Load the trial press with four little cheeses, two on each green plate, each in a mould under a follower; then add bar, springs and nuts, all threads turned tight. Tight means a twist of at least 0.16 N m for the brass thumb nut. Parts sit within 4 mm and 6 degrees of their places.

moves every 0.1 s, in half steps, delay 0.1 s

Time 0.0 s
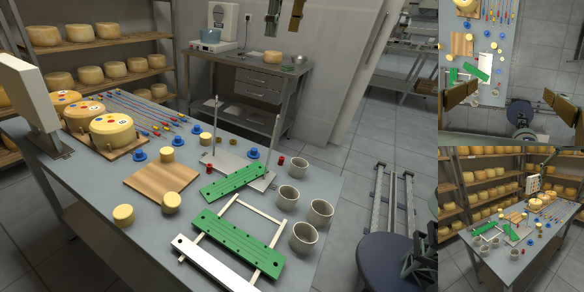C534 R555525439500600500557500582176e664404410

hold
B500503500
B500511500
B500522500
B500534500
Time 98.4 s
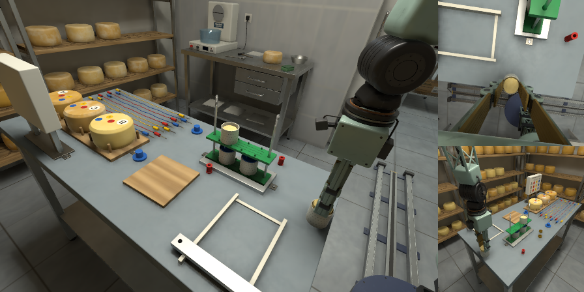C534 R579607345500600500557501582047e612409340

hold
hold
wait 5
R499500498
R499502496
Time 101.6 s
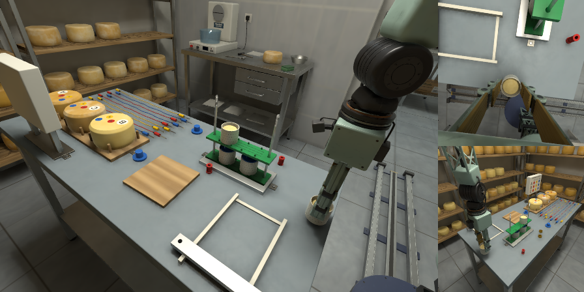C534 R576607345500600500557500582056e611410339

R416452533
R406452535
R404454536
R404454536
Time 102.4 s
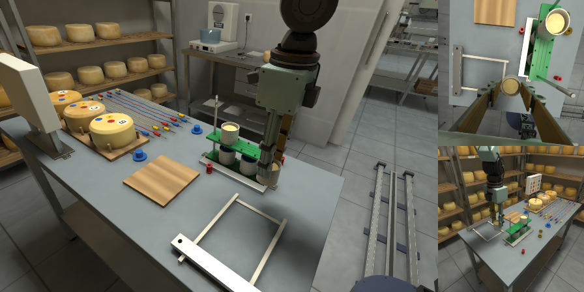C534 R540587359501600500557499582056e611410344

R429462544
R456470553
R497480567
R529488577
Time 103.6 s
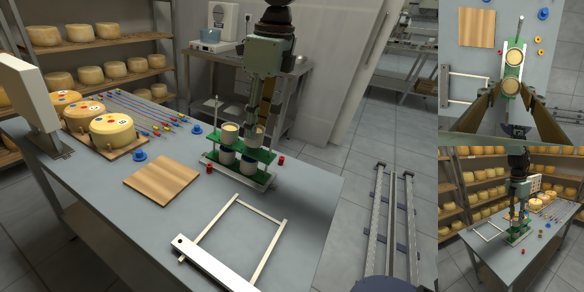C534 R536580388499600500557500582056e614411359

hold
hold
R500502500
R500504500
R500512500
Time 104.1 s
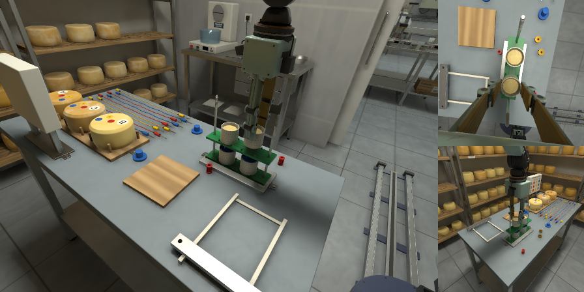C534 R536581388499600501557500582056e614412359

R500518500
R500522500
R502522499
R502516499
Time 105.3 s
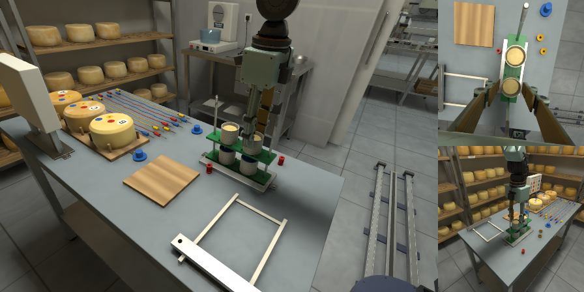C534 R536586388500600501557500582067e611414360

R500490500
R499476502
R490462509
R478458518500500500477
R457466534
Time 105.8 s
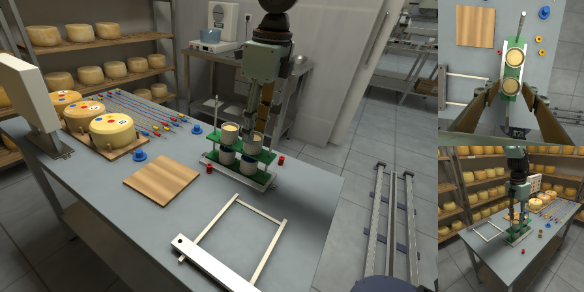C534 R535582389499600501557500582067e613413360

R438476547
R423490560
R416498566
R413504569
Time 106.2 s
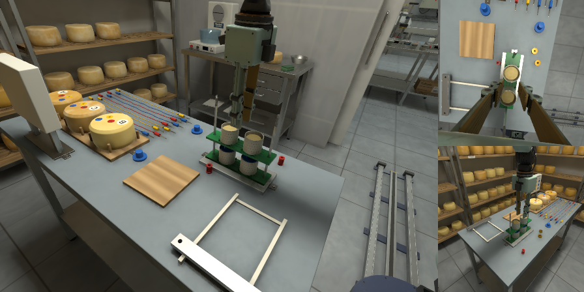C534 R523576398500600500557500582044e609417364

R415508568501500502500
R423514570
R433526576
R449542580
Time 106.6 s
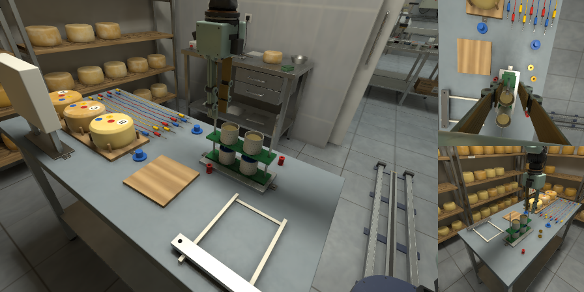C534 R504578414501600499557500582044e595435375

R459554581
R466562583
R469566587
R471566586
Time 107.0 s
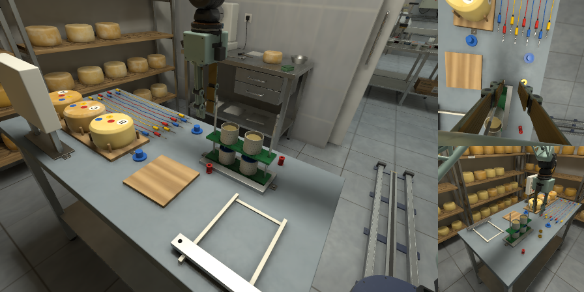C534 R496588431501600499557500582044e587451386

R471564586
R472564582
R476562575
R480552559503500503500
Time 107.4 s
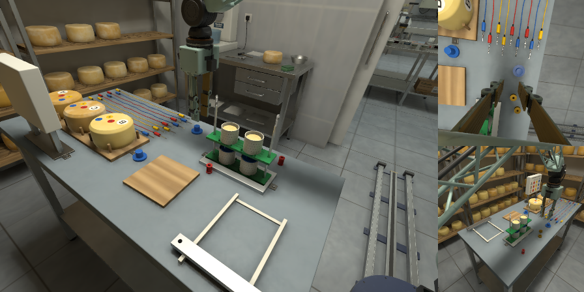C534 R491600446501600499557500582044e583464395

R485542539
R492526519
R496516509
hold
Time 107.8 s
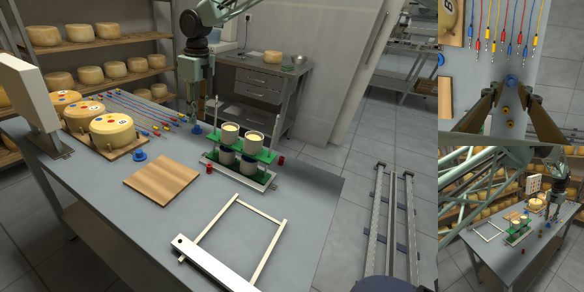C534 R488608455501600499557500582044e580476400

hold
hold
hold
hold
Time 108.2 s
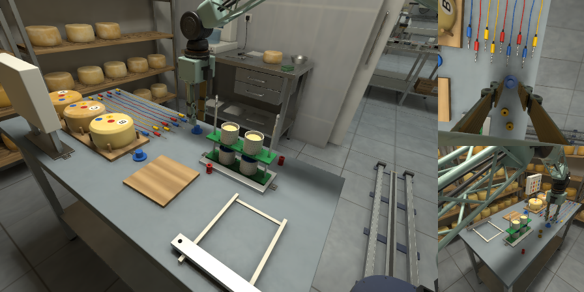C534 R488609455500600500557500582044e580475400

R500504500
R499510498
R499520498
R499526498
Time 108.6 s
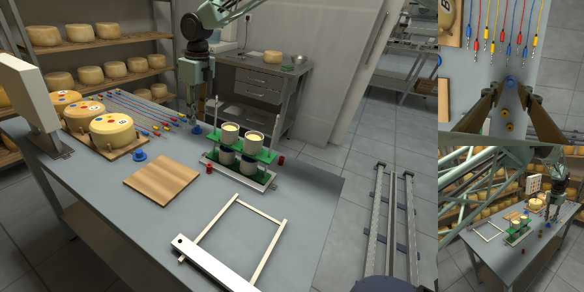C534 R488610455500600500557500582044e580476400

R500528500
R500526500
R500518500
R500510500
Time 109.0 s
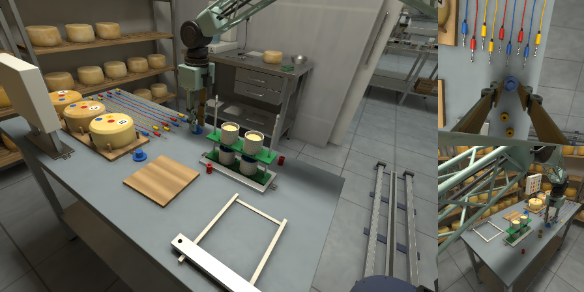C534 R488616455500600500557500582044e579479401

hold
hold
R500500500
R500500500500500500476
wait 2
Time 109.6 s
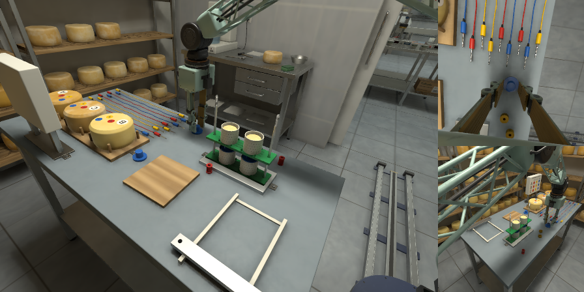C534 R488617455500600500557500582044e579479401

hold
hold
hold
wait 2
R500494500
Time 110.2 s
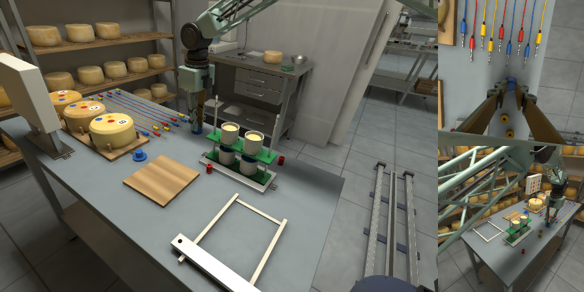C534 R488617455500600500557500582025e579479401

R502484499
R511468493
R523456486
R540444473
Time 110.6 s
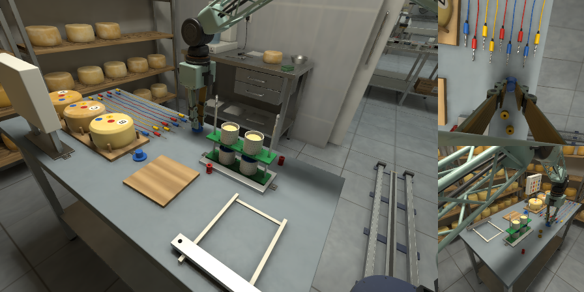C534 R490611453499600500557500582025e581473400

R554436461
R566432452
R574434450
R577436447
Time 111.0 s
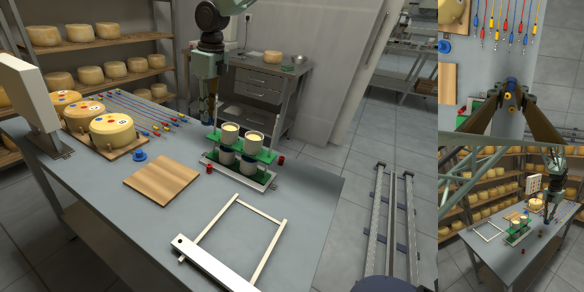C534 R503598444498600502557500582025e591450393

R577434447
R575436447
R575436447
R575436447
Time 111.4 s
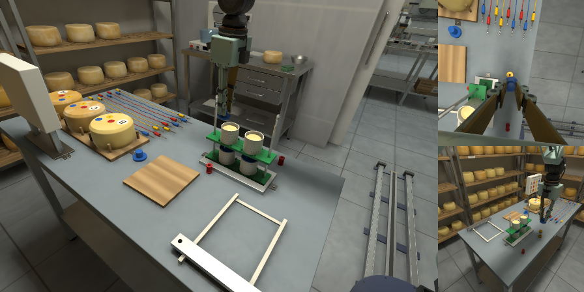C534 R519584434497600502557500582025e604431385

R570438444
R553444441
R528456435
R495472425
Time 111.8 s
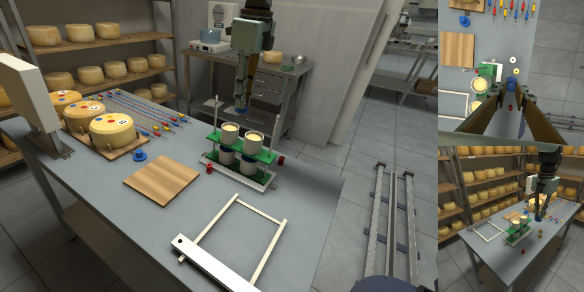C534 R530574423498600501557500582025e613419378

R466486420
R450500420
R450506426
R460510444
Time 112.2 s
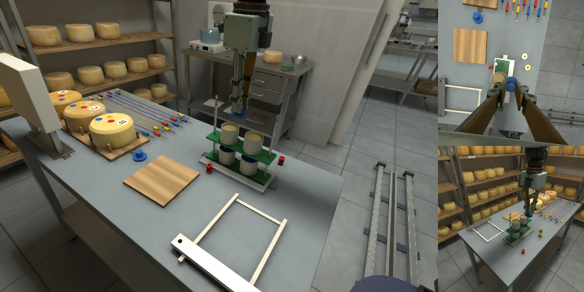C534 R523571407501600501557499582025e611417369

R474512463
R485512483
R495508497
R501504502
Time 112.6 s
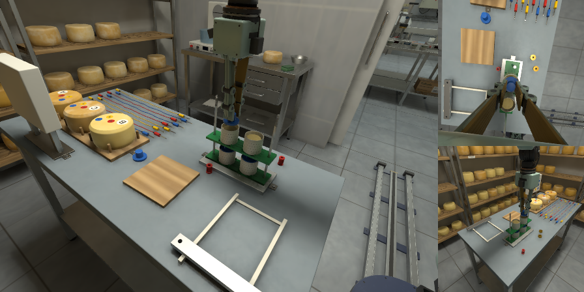C534 R519574400500600500557499582025e607419365

hold
hold
hold
hold
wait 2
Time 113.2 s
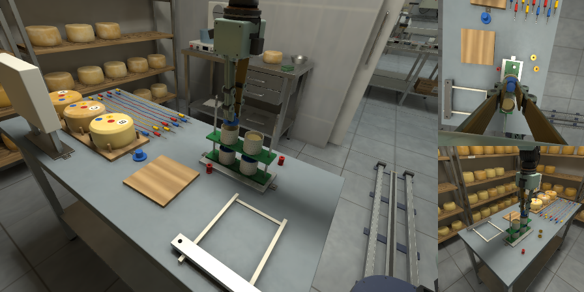C534 R519574400500600500557500582025e607419365

R500502500
R500504500
R500510500
R500516500
R500522500
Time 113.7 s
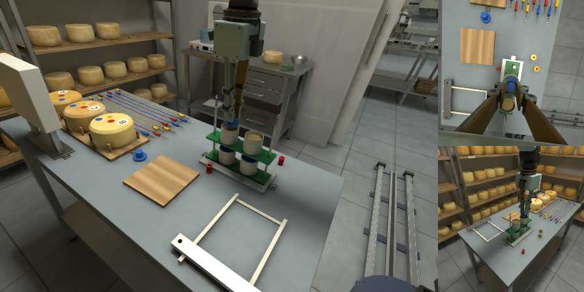C534 R519576400500600500557500582025e606420365

R500520500
R500514500501500502500
R500508500
R500504500
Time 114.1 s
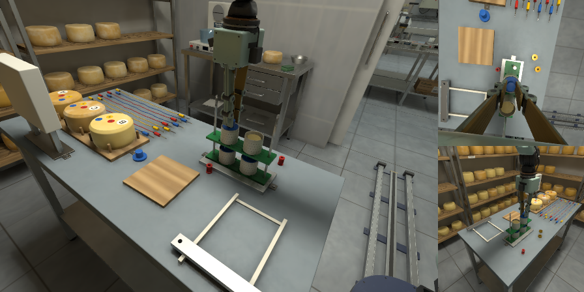C534 R519579400499600500557500582025e605421366

R500502500500500500511
hold
hold
hold
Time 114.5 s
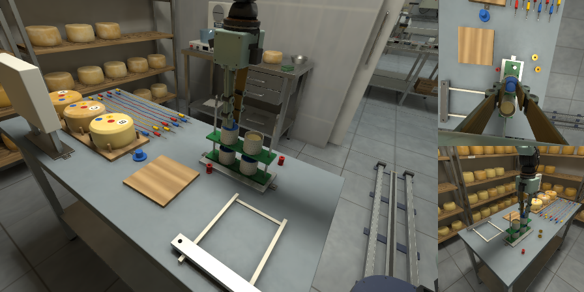C534 R519580400499600500557500582036e605421366

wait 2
R500488500
R498476501
R491462506
R479462514501500502508
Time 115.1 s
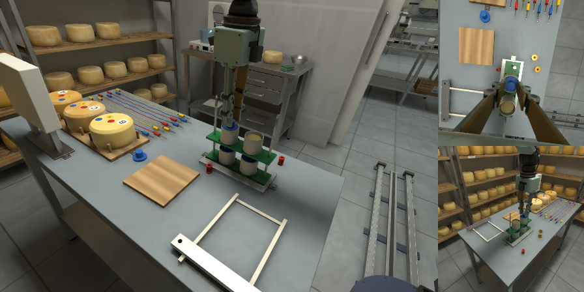C534 R518576400499600500557500582036e606420365

R460478529
R443500542502500501500
R426526555503500503500
R419538561503500505500
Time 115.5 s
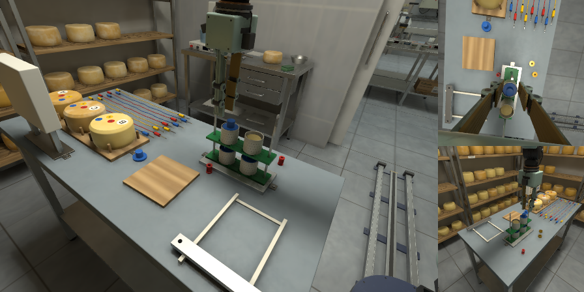C534 R511572406498600501557500582044e604423368

R414544564
R413548562503500505500
R411546556506500507500
R410546544506500509500
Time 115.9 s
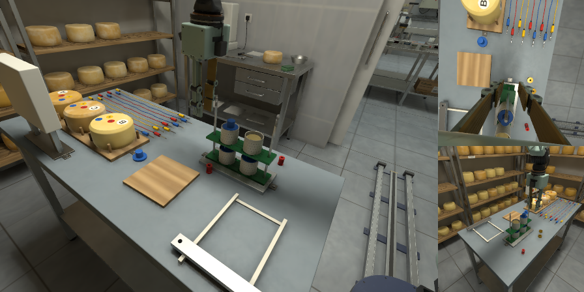C534 R494580418498600501557500582044e591439375

R410546520504500509500
R408548495504500509500
R407546471506500509500
R405546455506500509500
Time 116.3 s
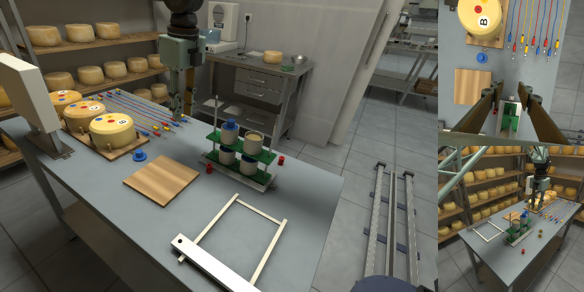C534 R475589423495600503557501582044e580457379

R405546446506500509500
R405546446
R410546447504500507500
R417544452504500507500
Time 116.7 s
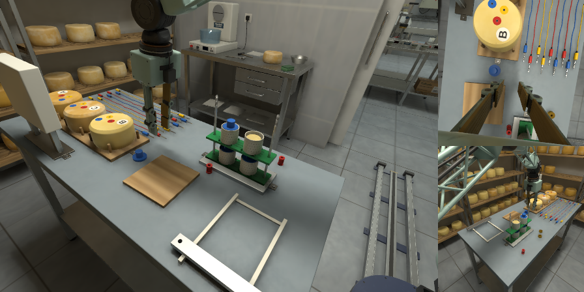C534 R454599412492600506557500582044e565479371

R436540463504500507500
R454534475
R476522488
R489514497
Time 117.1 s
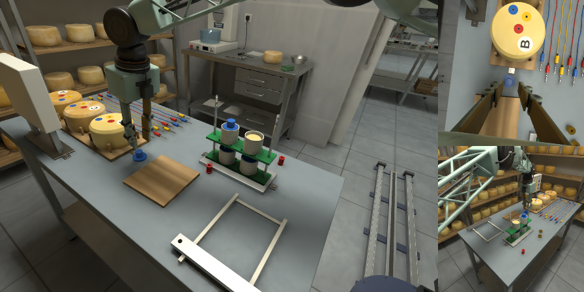C534 R443606405491599508557499582044e560490367

R498506499499500504500
hold
hold
hold
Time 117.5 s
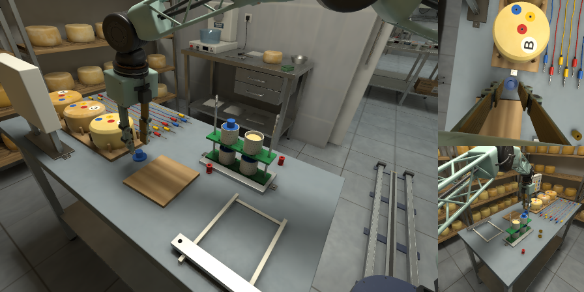C534 R441608404489599508557500582044e560490367

hold
R500504500
R500510500
R500522500
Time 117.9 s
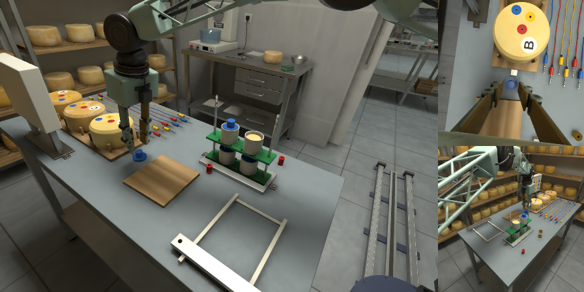C534 R441608404488599508557500582044e560491367

R500528500
R500532500
R500528500
R500520500
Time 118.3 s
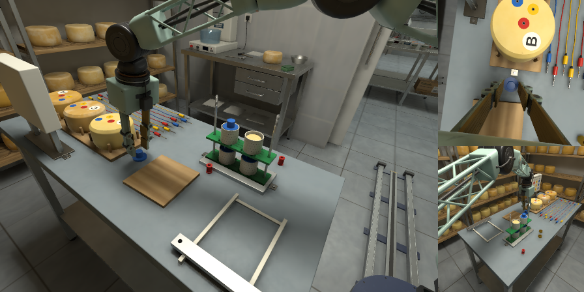C534 R441614404489599508557500582044e559493367

R500510500
hold
hold
R500500500
R500500500500500500477
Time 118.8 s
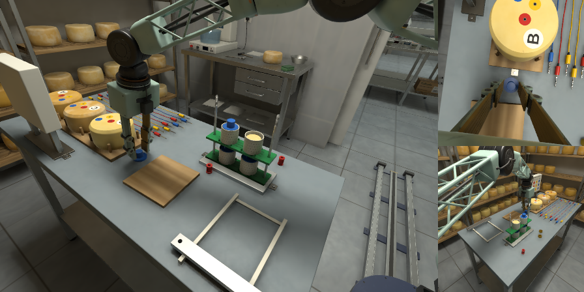C534 R441616404488599508557500582044e559495367

hold
hold
hold
hold
hold
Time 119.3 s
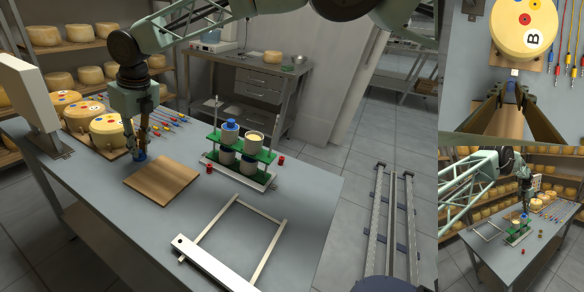C534 R441616404488599508557500582025e559495367

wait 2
R500494500
R502484499
R513468494
R528454488
R550444478
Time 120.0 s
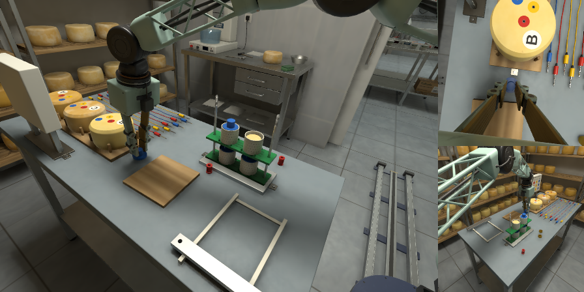C534 R443612404488599508557500582025e561486366

R568440469
R583438462
R589436460
R592440457498500494500
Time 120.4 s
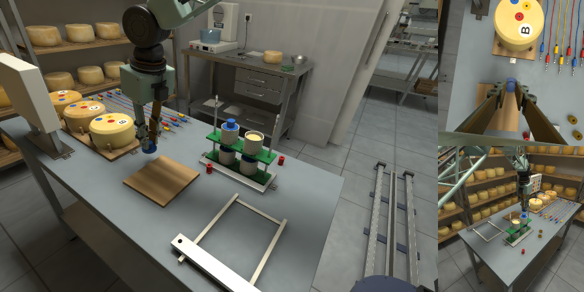C534 R458600397486599509557501582025e573459362

R592440457
R590440458
R591440459
R593440459
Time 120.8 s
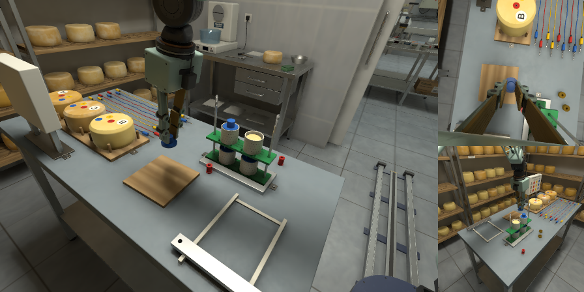C534 R477587389485599509557501582025e587437356

R593442461
R592444463
R593450469
R597460485
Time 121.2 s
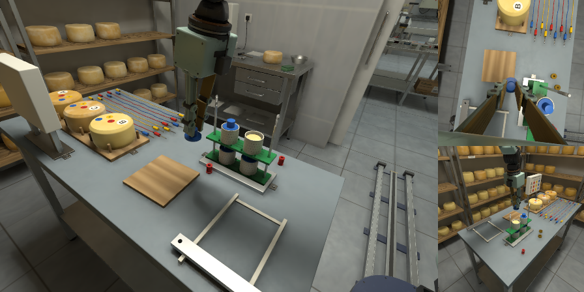C534 R496575381486599509557501582025e602419350

R601472500
R604488518497500495500
R607496528
R602502533
